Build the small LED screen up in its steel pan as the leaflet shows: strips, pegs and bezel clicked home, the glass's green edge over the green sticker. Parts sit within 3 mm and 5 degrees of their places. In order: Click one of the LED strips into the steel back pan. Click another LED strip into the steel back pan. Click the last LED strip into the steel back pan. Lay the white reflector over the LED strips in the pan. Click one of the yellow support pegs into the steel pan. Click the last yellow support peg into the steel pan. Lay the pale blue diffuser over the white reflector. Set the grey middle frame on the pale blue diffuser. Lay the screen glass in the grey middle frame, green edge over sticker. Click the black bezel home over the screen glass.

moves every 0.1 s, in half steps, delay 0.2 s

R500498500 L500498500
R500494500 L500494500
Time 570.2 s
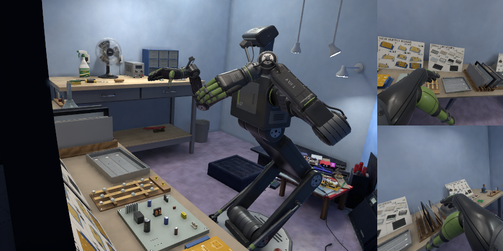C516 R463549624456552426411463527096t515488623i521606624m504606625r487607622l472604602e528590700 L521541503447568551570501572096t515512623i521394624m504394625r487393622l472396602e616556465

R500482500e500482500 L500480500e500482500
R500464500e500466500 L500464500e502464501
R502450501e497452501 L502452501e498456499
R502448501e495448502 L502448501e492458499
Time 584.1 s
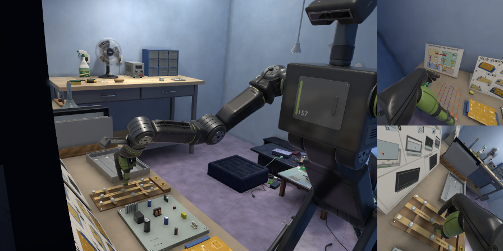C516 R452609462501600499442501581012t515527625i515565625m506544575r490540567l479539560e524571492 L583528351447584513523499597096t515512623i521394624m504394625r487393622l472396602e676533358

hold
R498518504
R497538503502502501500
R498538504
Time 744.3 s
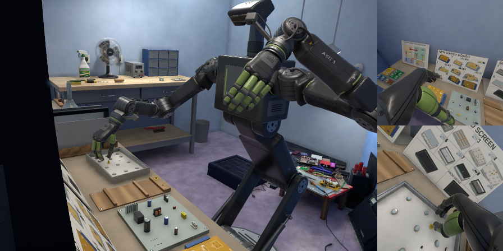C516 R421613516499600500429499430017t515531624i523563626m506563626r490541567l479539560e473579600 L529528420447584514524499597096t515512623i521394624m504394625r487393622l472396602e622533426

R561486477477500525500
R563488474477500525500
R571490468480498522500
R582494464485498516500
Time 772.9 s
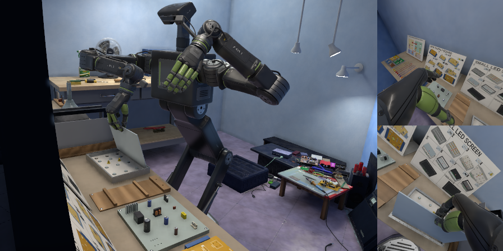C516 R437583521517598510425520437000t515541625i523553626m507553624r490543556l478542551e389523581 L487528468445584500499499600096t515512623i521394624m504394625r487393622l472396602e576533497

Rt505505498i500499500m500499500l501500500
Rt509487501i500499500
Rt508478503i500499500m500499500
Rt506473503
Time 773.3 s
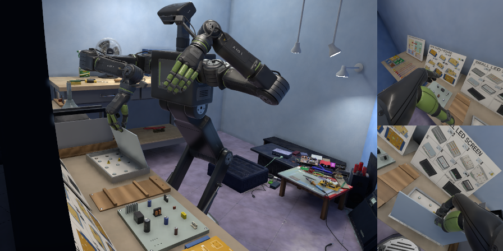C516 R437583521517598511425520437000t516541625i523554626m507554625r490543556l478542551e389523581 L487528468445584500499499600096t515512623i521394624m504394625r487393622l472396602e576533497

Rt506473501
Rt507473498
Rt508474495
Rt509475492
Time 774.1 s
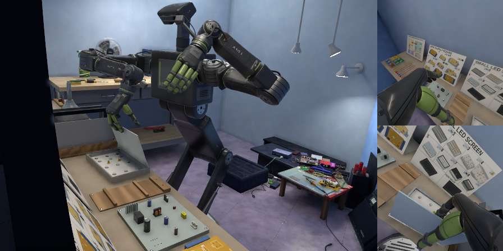C516 R437584522517598511425520437057t536481620i523553626m507553625r490543556l479542551e389524581 L487528468445584500499499600096t515512623i521394624m504394625r487393622l472396602e576533497

Rt510496495
R497498501503500499500t507498497
R485502490513500490500t506499497
R472506478520500482500t509497494
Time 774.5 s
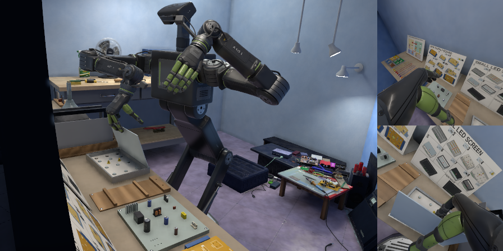C516 R437584522517598511425520437064t550474613i523553626m507553625r490543556l479542551e389524581 L487528468445584500499499600096t515512623i521394624m504394625r487393622l472396602e576533497

R465512475514500486500t509497495
R464520477t505499497
R468526478497500501500t505499497
R470530479t507497494e501510498
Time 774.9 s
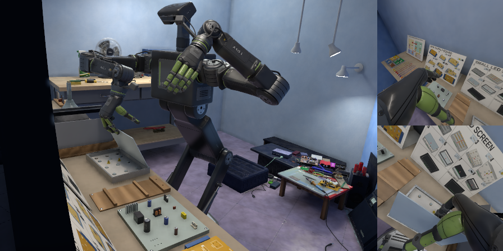C516 R433586518526594521427533440063t561475609i523553626m507553625r490543556l479542551e388526581 L487528468445584500499499600096t515512623i521394624m504394625r487393622l472396602e576533497

R473536481497500503500
R474538483497500503500t507501496
R478542485497500503500t506502497
R479544487497500503500t506502498
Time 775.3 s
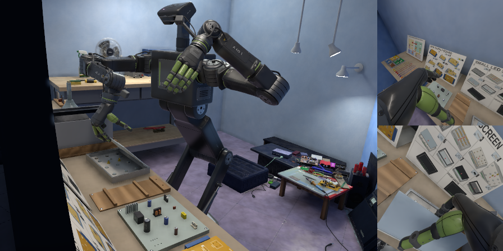C516 R426593512525595520427532440063t569475605i523553626m507553625r490543556l479542551e388529581 L487528468445584500499499600096t515512623i521394624m504394625r487393622l472396602e576533497

R483548489497500503500t506502498
R484548491497500503500t506501496
R490544494t508497492
R491540494t507496492
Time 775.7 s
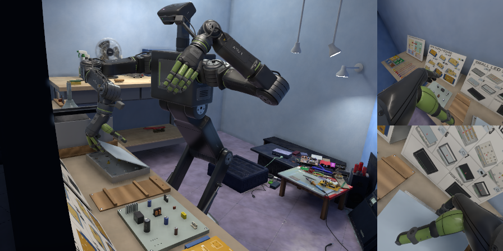C516 R421603509523596519426529439058t576480603i523553627m507553625r490543556l479542551e389535581 L487528468445584500499499600096t515512623i521394624m504394625r487393622l472396602e576533497

R494534498497500501500t505498494
R497526501497500503500t507499491e506510496
R497512501492500510500t507500492e504498495
R498500499488500514500t504501496
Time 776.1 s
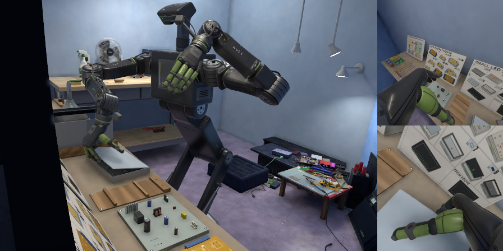C516 R419612507522596518426528439058t585480596i523554627m507553625r490543556l479542551e391540580 L487528468445584500499499600096t515512623i521394624m504394625r487393622l472396602e576533497

R497496501486500518500t503502500
R496496500486500518500t503503499
R493498497488500514500t504501496
R491498494489500511500t505498492
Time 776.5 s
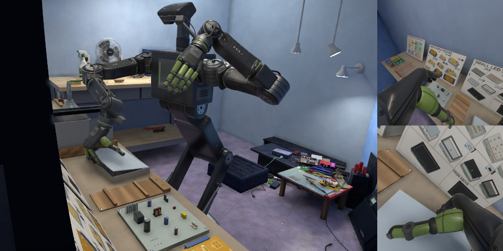C516 R418614506513599511424517437056t592481590i523551626m507553625r490543556l479542551e391540580 L487528468445584500499499600096t515512623i521394624m504394625r487393622l472396602e576532497

R490500494495500507500
R489500495t504500496
R493498497t504501496
R499496502t504499494
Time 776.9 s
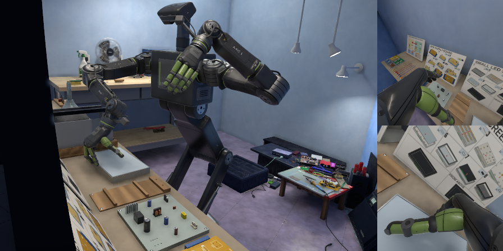C516 R416614505505600504423506436055t597483584i523552626m507553625r490543556l479542551e391540579 L487528468445584500499499600096t515512623i521394624m504394625r487393622l472396602e576533497

R506496507t506497489
R510498513t506499489
R514498514t506501489
R512496513t506500489
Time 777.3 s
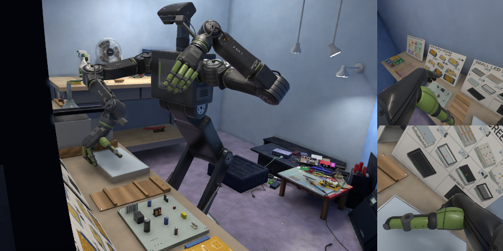C516 R416614504504600504423506436051t603487579i523552626m507553625r490543556l479542551e391540579 L487528468445584500499499600096t515512623i521394624m504394625r487393622l472396602e576533497

R510488508t505502492
R506480507t503501493
R502484505t503499492
hold
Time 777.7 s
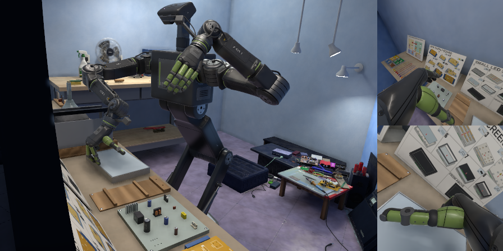C516 R418613506504600504423506436046t611492567i523553627m507553625r490543556l479542551e391540580 L487528468445584500499499600096t515512623i521394624m504394625r487393622l472396602e576533497

hold
R499476502t491494514i500508500m499512501r500497510l500497509e499482497
R502454505497498501500t467491541i501512499e496472498
R510444517496492505500t437496555l500498507e488464508
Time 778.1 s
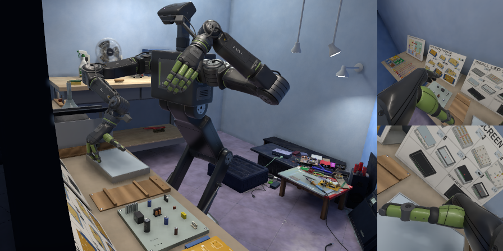C516 R419611507504600504423506436044t615494561i523553626m507553625r490543556l479542551e391539580 L487528468445584500499499600096t515512623i521394624m504394625r487393622l472396602e576533497

R520448532493484508500t413511546m500503500
R525456538491478511500t433515524i500502500
R527466541491476511500t463514506
R527470541491474511500t489513500
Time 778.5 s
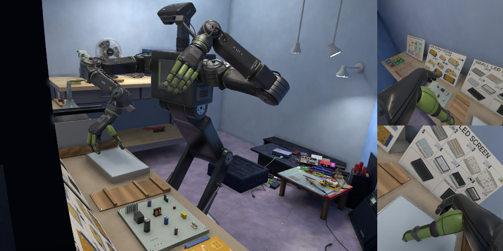C516 R421601510501600500427501432062t552487618i524564625m506565626r490540566l479539560e388532582 L487528468445584500499499600096t515512623i521394624m504394625r487393622l472396602e576533497

R525474540492476510500t498510500
R515484526493486506500t500512500
R504494510t500513500
R501498503t500514500
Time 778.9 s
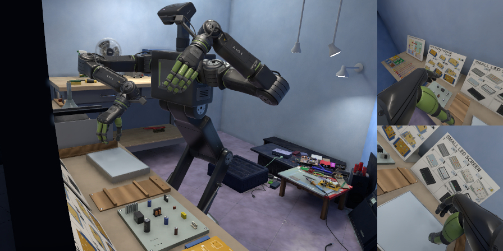C516 R426595518493599493441490420044t515506625i524565626m506565625r490540566l479539560e385528586 L487528468445584500499499600096t515512623i521394624m504394625r487393622l472396602e576533497

Rt500514500
Rt500504499i500499499m500499499
Rt500509498i499495499m500495498r500500498l500500498
R495478507500498500500t500504499i500499499m500499499r499500500l501500500e495478507
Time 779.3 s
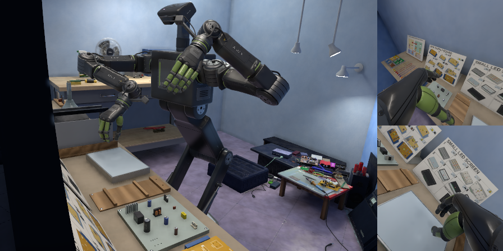C516 R427594519492599491443488419028t515522625i524565626m506565625r490540566l479539560e384528586 L487528468445584500499499600096t515512623i521394624m504394625r487393622l472396602e576533497

R488444514502492501500t501513498i499496499m500496499r500500498l500500499e487456523
R472424532502484501500t502519495i499493498m500493498r500500497l500500497e468448556
R455430553503474499500t500499501i500502501m500501501r500500501l500500501e453454593
R444436564503468499500i501506502m500506502e448456622
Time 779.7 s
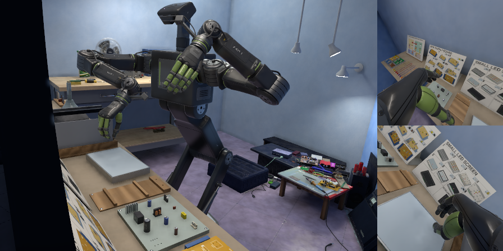C516 R426589520492599492445489417017t516530623i523562624m506562624r490540565l479539559e383523589 L487528468445584500499499600096t515512623i521394624m504394625r487393622l472396602e576533497

R441440567503468499500t498489503r500500502l500500502
R440442568504466500500r500500501
R442444567505466498500
R440452568505464498500
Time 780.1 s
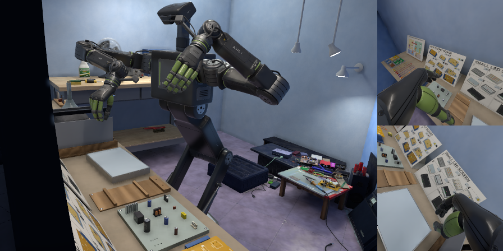C516 R414575532494599492464490407019t515530624i524564626m506564625r490540566l479539560e373514613 L487528468445584500499499600096t515512623i521394624m504394625r487393622l472396602e576533497

R439464570504464500500
R436480571504464500500e511514617
R436494571504462500500e516522604
R436504571504462500500e519530586
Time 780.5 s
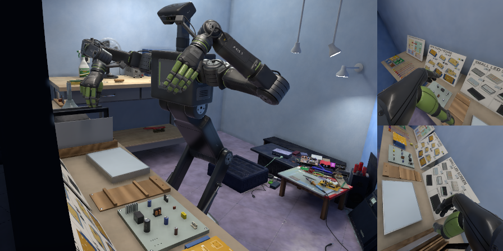C516 R401565546497600494489494401021t515529624i524565626m506565625r490540566l478539559e370513642 L487528468445584500499499600096t515512623i521394624m504394625r487393622l472396602e576533497

R436510571504464500500e520534573
R436514571504464500500e521526560
R439512570504462500500
R439512570504462502500
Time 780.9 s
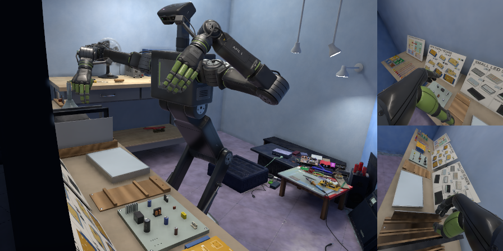C516 R387565561498600496515496401021t515529624i524565626m506565625r490540566l478539559e374519662 L487528468445584500499499600096t515512623i521394624m504394625r487393622l472396602e576533497

R439512570506462502500
R442512569506464500500
R447510562504466500500
R460506544503476499500
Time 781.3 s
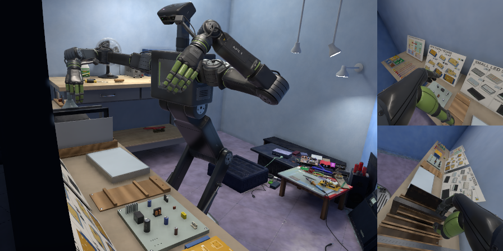C516 R373568576499600499541499409021t515529624i524565626m506565625r490540566l478539559e378523670 L487528468445584500499499600096t515512623i521394624m504394625r487393622l472396602e576533497

R483502521502488501500
hold
hold
hold
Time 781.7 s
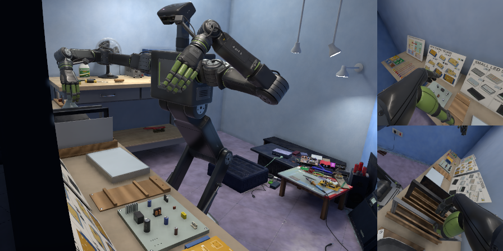C516 R365570586500600500557500418021t515529624i524565626m506565625r490540566l478539559e378524672 L487528468445584500499499600096t515512623i521394624m504394625r487393622l472396602e576533497

hold
hold
hold
hold
R498522499498500499500
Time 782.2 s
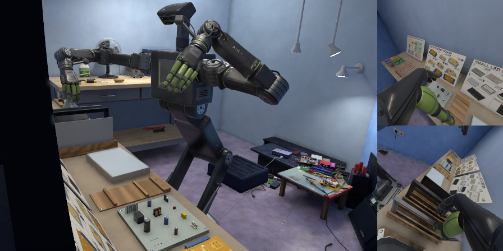C516 R365570586499600501557501418021t515529624i524565626m506565625r490540566l478539559e378524672 L487528468445584500499499600096t515512623i521394624m504394625r487393622l472396602e576533497

R496542500
R497544501499500497500
R499534502
R502526501
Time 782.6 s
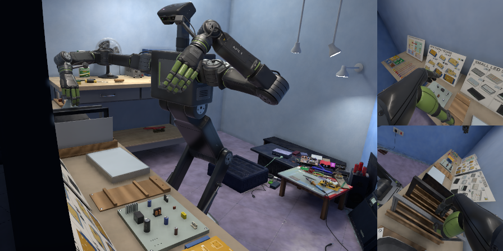C516 R364576586500600500557500418021t515529624i524565626m506565625r490540566l478539559e378525671 L487528468445584500499499600096t515512623i521394624m504394625r487393622l472396602e576533497

R502518501
R502510501
hold
hold
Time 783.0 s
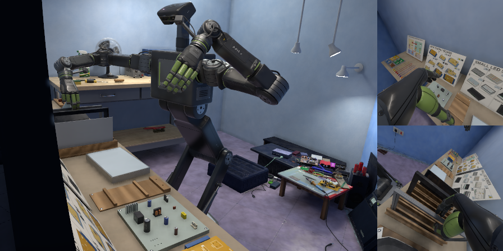C516 R364582585500600500557500418021t515529624i524565626m506565625r490540566l478539559e378526671 L487528468445584500499499600096t515512623i521394624m504394625r487393622l472396602e576533497

hold
Rt500504500i500494500m500495500
hold
Rt500504500i500493499m500495500
Rt500503500i500493499m500495500
Rt500503500m500495500
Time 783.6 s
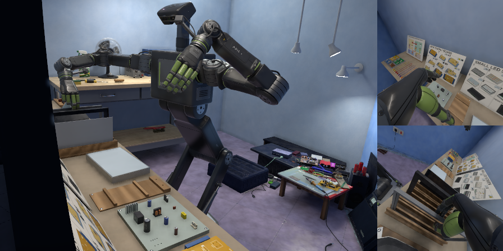C516 R364582586500600500557500418014t515532624i524561626m506561625r490540566l478539559e378526671 L487528468445584500499499600096t515512623i521394624m504394625r487393622l472396602e576533497

Rt500503500i500496500m500495500
Rt500504500i500496500m500495500
Rt500499500i499500500m500497500
Rt501506498i499497498m500498498r500500499
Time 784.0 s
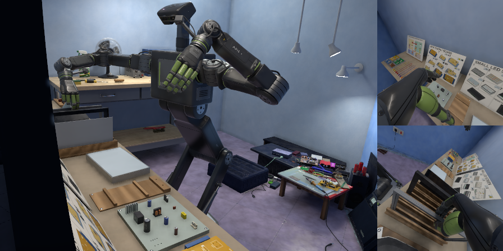C516 R364582586500600500557500418006t515534624i524554625m506555625r490540566l478539559e378526671 L487528468445584500499499600096t515512623i521394624m504394625r487393622l472396602e576533497

Rt501513496i498495498m500496497r500500497l501500497
Rt502517494i498493497m499494496
Rr500500497
Ri499492497m499493497r500500497l501501498
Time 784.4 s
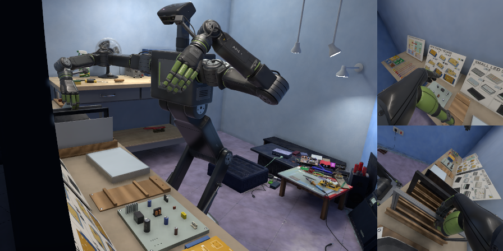C516 R364582586500600500557500418002t515536624i524553625m506553624r490540565l478539559e378526671 L487528468445584500499499600096t515512623i521394624m504394625r487393622l472396602e576533497

Rl501501498
Rr500500497l500500498
Rt501515495r500500497l500500498
hold
R502490501m500494497r500501498l500501498
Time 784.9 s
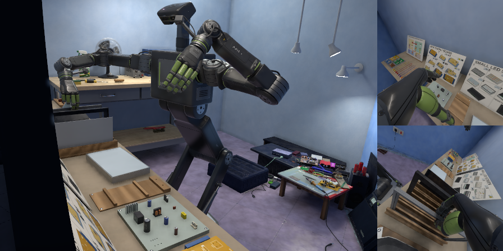C516 R364582586500600500557500418000t515537624i524552625m506552624r490540561l479540555e378526671 L487528468445584500499499600096t515512623i521394624m504394625r487393622l472396602e576533497

R502476501
R501456503
R502438501r500501499l500501499
R502424501
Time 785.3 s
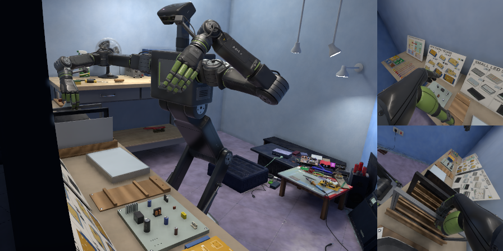C516 R364580586500600500557500418000t515537624i524552625m506552624r490540558l479541552e378526671 L487528468445584500499499600096t515512623i521394624m504394625r487393622l472396602e576533497

R500408500e500480496
R500400500r499501499e496476490
R502396501e496472488
R504398500e494472483
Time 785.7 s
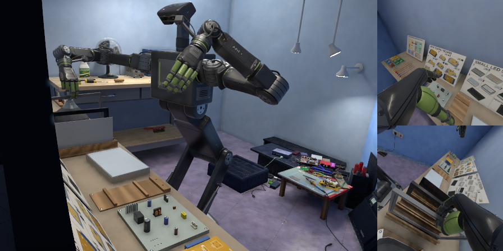C516 R364564586500600499557499418000t515537624i524552625m506552624r490541557l478542552e378524671 L487528468445584500499499600096t515512623i521394624m504394625r487393622l472396602e576533497

R505398498500502500500
R515404489502508501500
R531412476502518501500
R547430463503526499500
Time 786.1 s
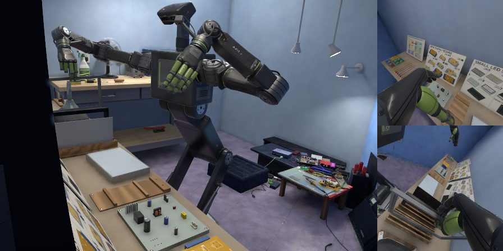C516 R364542585500600499556499417000t515537624i524552625m506552624r490542556l478542551e377518668 L487528468445584500499499600096t515512623i521394624m504394625r487393622l472396602e576533497

R557450454504532500500
R563464452504534500500
R563470452503534499500
R549476464501526498500e502468484
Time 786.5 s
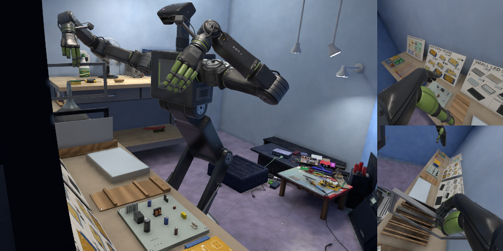C516 R373527578501600502541501409000t515537624i524552625m506552624r490542556l478542551e376512663 L487528468445584500499499600096t515512623i521394624m504394625r487393622l472396602e576533497

R524488484500514500500e501484492
R507496499e501496498
hold
Rm500495497r500501499l500500499
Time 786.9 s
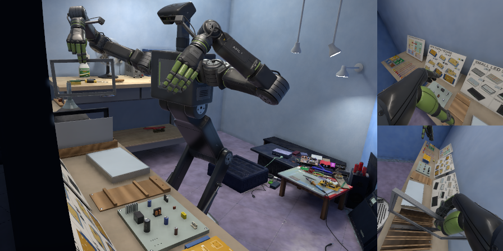C516 R383523570501600503523503403000t515537624i524552625m506552624r490542556l478542551e376506659 L487528468445584500499499600096t515512623i521394624m504394625r487393622l472396602e576533497

hold
hold
R525498480503514499500
R551498458504530500500
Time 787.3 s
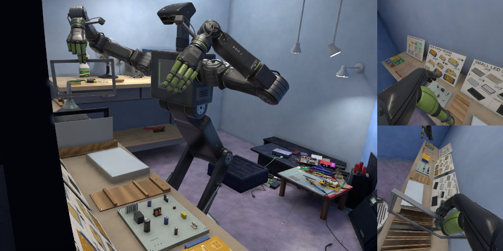C516 R383523570501600503523503403000t515537624i524552625m507553624r490542556l478542551e376506659 L487528468445584500499499600096t515512623i521394624m504394625r487393622l472396602e576533497

R565496447504538502500
R565496447504538502500
R564498448504538500500e511442446
R562498449504538500500
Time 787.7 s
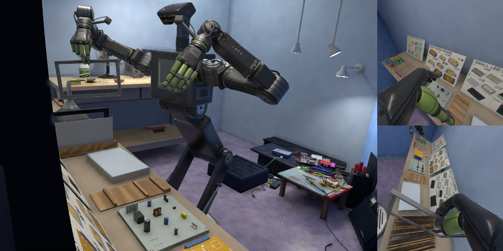C516 R392523563502600505505505400000t515537624i524552625m507553624r490543556l478542551e376501653 L487528468445584500499499600096t515512623i521394624m504394625r487393622l472396602e576533497

R562496449504538500500
R563498450504538500500
R562498449504538500500e538440427
R562498449504538500500t503515494e546440424
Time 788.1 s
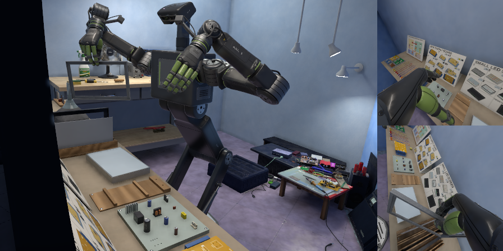C516 R404523553504600508481509402000t515537624i524552625m507553624r490543556l478542551e379489640 L487528468445584500499499600096t515512623i521394624m504394625r487393622l472396602e576532497

R561496451504536502500e551446422
R561496451504536502500e558450420
R561500451504538500500e564458418
R558508452504538500500e565468421
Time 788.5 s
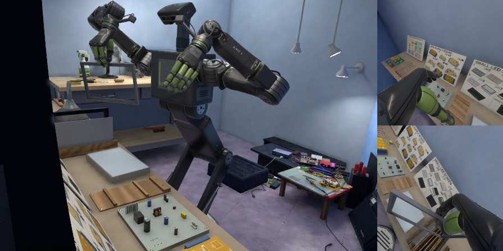C516 R419522540506599511452513413000t515538624i524552625m507553624r490543556l478542551e389476623 L487528468445584500499499600096t515512623i521394624m504394625r487393622l472396602e576533497

R551538460503532499500e554484425
R539570468502524501500e538500433
R525592480500516500500e522514442
R517600490500510500500e512522449
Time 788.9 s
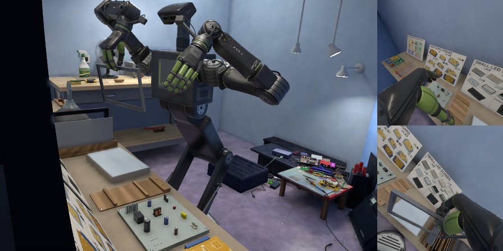C516 R432526529510599512431515430000t515538623i524552625m507553624r490543556l478542551e402469606 L488528468445584500499499600096t515512623i521394624m504394625r487393622l472396602e576533497

R511602494500508500500e508528449
R511604494500508500500e510532448
R513598495500506500500e512532449
R512590496500506500500e512534449
